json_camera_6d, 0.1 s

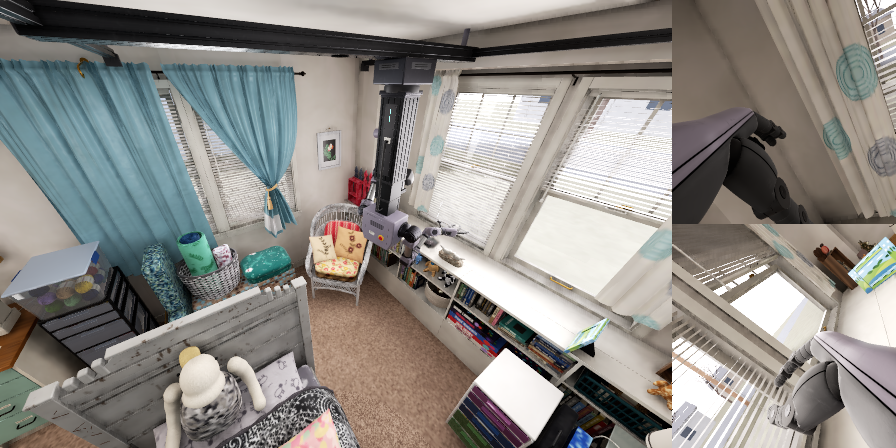R 990 20 1832, 74 -36 56, 67 39 -63, 58, tips 15 27 125, 22 64 126, 5 136 116, -11 46 112, -28 44 100. L 503 -686 1983, 42 66 63, -59 72 -37, 96, tips 15 12 123, 26 -105 124, 5 -106 125, -16 -106 122, -40 -102 103. Base. Camera 1318, 0 -84 -54
{"right": {"position": [0.990, 0.020, 1.832], "rotation": [-0.006, -0.844, -0.536, 0.670, 0.394, -0.629], "gripper": 0.058, "thumb": [0.015, 0.027, 0.125], "index": [0.022, 0.064, 0.126], "middle": [0.005, 0.136, 0.116], "ring": [-0.011, 0.046, 0.112], "little": [-0.028, 0.044, 0.100]}, "left": {"position": [0.503, -0.686, 1.983], "rotation": [0.694, 0.218, -0.686, -0.588, 0.722, -0.365], "gripper": 0.096, "thumb": [0.015, 0.012, 0.123], "index": [0.026, -0.105, 0.124], "middle": [0.005, -0.106, 0.125], "ring": [-0.016, -0.106, 0.122], "little": [-0.040, -0.102, 0.103]}, "base": [0.000, 0.000, 0.000]}

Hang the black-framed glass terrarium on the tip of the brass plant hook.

{"right": {"position": [0.990, 0.020, 1.832], "rotation": [-0.006, -0.844, -0.536, 0.671, 0.394, -0.628], "gripper": 0.058, "thumb": [0.015, 0.027, 0.125], "index": [0.022, 0.064, 0.126], "middle": [0.005, 0.136, 0.116], "ring": [-0.011, 0.048, 0.116], "little": [-0.029, 0.047, 0.103]}, "left": {"position": [0.503, -0.686, 1.983], "rotation": [0.694, 0.219, -0.686, -0.588, 0.721, -0.365], "gripper": 0.096, "thumb": [0.015, 0.012, 0.123], "index": [0.026, -0.105, 0.124], "middle": [0.005, -0.106, 0.125], "ring": [-0.016, -0.106, 0.122], "little": [-0.040, -0.102, 0.103]}, "base": [-0.028, 0.047, 0.026]}
